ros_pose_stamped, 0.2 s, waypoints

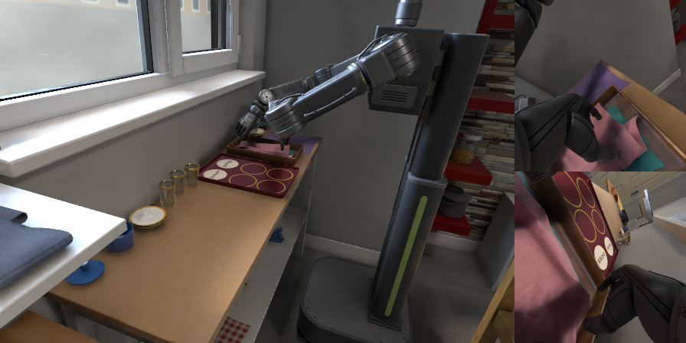R 598 -93 56, 41 0 -91, -1 100 0, 32, tips 12 9 105, 13 69 105, 5 37 63, -8 34 56, -18 33 50. L 410 -104 56, 0 0 -100, 0 100 0, 31, tips 12 -9 105, 13 -70 105, 5 -37 63, -8 -34 55, -18 -33 50. Base. Camera 114 1102 514, 29 -86 -43, -94 -34 5
right_pose: {position: {x: 0.5985, y: -0.0935, z: 0.0557}, orientation: {x: -0.003, y: 0.978, z: -0.001, w: 0.209}}
right_gripper: {position: 0.0317}
right_thumb: {thumb_x: 0.0125, thumb_y: 0.0090, thumb_z: 0.1048}
right_index: {index_x: 0.0129, index_y: 0.0695, index_z: 0.1052}
right_middle: {middle_x: 0.0053, middle_y: 0.0370, middle_z: 0.0628}
right_ring: {ring_x: -0.0081, ring_y: 0.0339, ring_z: 0.0558}
right_little: {little_x: -0.0180, little_y: 0.0328, little_z: 0.0502}
left_pose: {position: {x: 0.4098, y: -0.1037, z: 0.0565}, orientation: {x: -0.001, y: 1.000, z: 0.000, w: 0.001}}
left_gripper: {position: 0.0315}
left_thumb: {thumb_x: 0.0125, thumb_y: -0.0090, thumb_z: 0.1047}
left_index: {index_x: 0.0127, index_y: -0.0695, index_z: 0.1054}
left_middle: {middle_x: 0.0053, middle_y: -0.0366, middle_z: 0.0625}
left_ring: {ring_x: -0.0082, ring_y: -0.0337, ring_z: 0.0554}
left_little: {little_x: -0.0182, little_y: -0.0329, little_z: 0.0497}
base: {forward: 0.0000, left: 0.0000, turn_left: 0.000}

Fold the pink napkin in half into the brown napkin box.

right_pose: {position: {x: 0.6020, y: -0.0900, z: 0.0451}, orientation: {x: -0.002, y: 0.978, z: 0.005, w: 0.207}}
right_gripper: {position: 0.0261}
right_thumb: {thumb_x: 0.0125, thumb_y: 0.0121, thumb_z: 0.1048}
right_index: {index_x: 0.0129, index_y: 0.0663, index_z: 0.1052}
right_middle: {middle_x: 0.0053, middle_y: 0.0370, middle_z: 0.0618}
right_ring: {ring_x: -0.0081, ring_y: 0.0340, ring_z: 0.0559}
right_little: {little_x: -0.0177, little_y: 0.0328, little_z: 0.0509}
left_pose: {position: {x: 0.4079, y: -0.0950, z: 0.0462}, orientation: {x: -0.001, y: 1.000, z: -0.006, w: 0.002}}
left_gripper: {position: 0.0238}
left_thumb: {thumb_x: 0.0125, thumb_y: -0.0130, thumb_z: 0.1047}
left_index: {index_x: 0.0127, index_y: -0.0663, index_z: 0.1054}
left_middle: {middle_x: 0.0054, middle_y: -0.0366, middle_z: 0.0623}
left_ring: {ring_x: -0.0083, ring_y: -0.0337, ring_z: 0.0555}
left_little: {little_x: -0.0172, little_y: -0.0329, little_z: 0.0504}
base: {forward: 0.0000, left: -0.0001, turn_left: 0.000}
